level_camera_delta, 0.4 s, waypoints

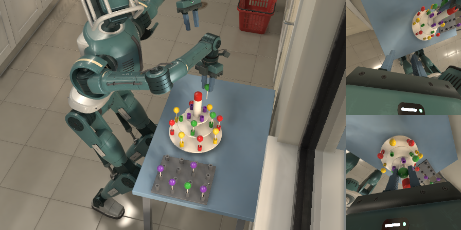R 169 1323 1434, -1 98 -19, 73 -12 -68, 26. L 109 1223 1723, 18 91 -38, -72 -15 -68, 44. Base. Camera 1577, 1 72 69, 100 -2 0

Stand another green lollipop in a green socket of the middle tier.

R477561519501500501475 L500500500
